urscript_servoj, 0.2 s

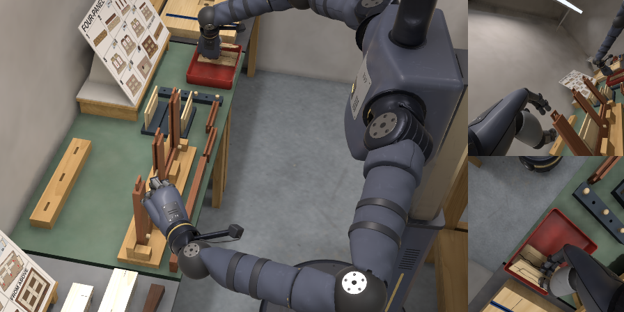R joints 61 55 -87 51 62 -65 -78, 509 -641 906, -4 -88 -48, 5 47 -88, 1, tips 15 37 124, 24 53 126, 6 54 125, -10 43 56, -22 42 51. L joints 44 74 -63 97 -4 35 73, 537 258 1113, 39 -60 -70, -38 58 -72, 35, tips 15 -22 125, 24 -72 126, 6 -72 125, -9 -40 66, -21 -39 60. Torso joints 830. Camera 353 1106 2125, 3 -71 -71, -99 -9 5
servoj([1.0596, 0.9524, -1.5127, 0.8937, 1.0896, -1.1273, -1.3583]) # right
rq_move(251) # right
set_thumb([0.015, 0.037, 0.124]) # right
set_index([0.024, 0.053, 0.126]) # right
set_middle([0.006, 0.054, 0.125]) # right
set_ring([-0.010, 0.043, 0.056]) # right
set_little([-0.022, 0.042, 0.051]) # right
servoj([0.7702, 1.2970, -1.0915, 1.7005, -0.0725, 0.6135, 1.2794]) # left
rq_move(162) # left
set_thumb([0.015, -0.022, 0.125]) # left
set_index([0.024, -0.072, 0.126]) # left
set_middle([0.006, -0.072, 0.125]) # left
set_ring([-0.009, -0.040, 0.066]) # left
set_little([-0.021, -0.039, 0.060]) # left
set_torso([0.830])

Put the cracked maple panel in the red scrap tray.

servoj([1.0240, 0.9077, -1.5086, 0.8212, 1.0903, -1.0823, -1.3686]) # right
rq_move(255) # right
set_thumb([0.016, 0.048, 0.120]) # right
set_index([0.023, 0.047, 0.123]) # right
set_middle([0.006, 0.050, 0.123]) # right
set_ring([-0.010, 0.043, 0.055]) # right
set_little([-0.021, 0.042, 0.051]) # right
servoj([0.7695, 1.2972, -1.0912, 1.6997, -0.0716, 0.6146, 1.2784]) # left
set_index([0.024, -0.071, 0.126]) # left
set_middle([0.006, -0.071, 0.125]) # left
set_ring([-0.010, -0.040, 0.066]) # left
